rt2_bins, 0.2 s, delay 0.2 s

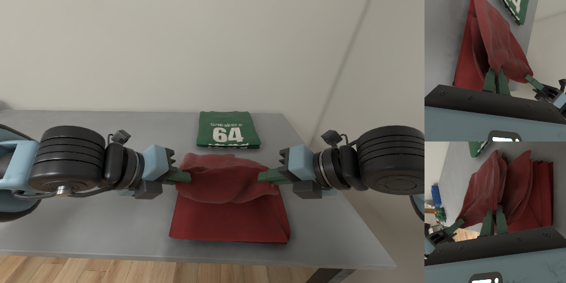R 500 -125 137, 48 56 -68, 0 -77 -64, 7. L 497 66 139, 47 -58 -67, -1 -76 65, 5. Base. Head 0 34. Camera 235 0 422, 83 0 -56, 0 -100 0

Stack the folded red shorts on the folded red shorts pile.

0 117 128 116 126 133 133 245 116 128 117 129 132 123 240 128 128 128 128 128
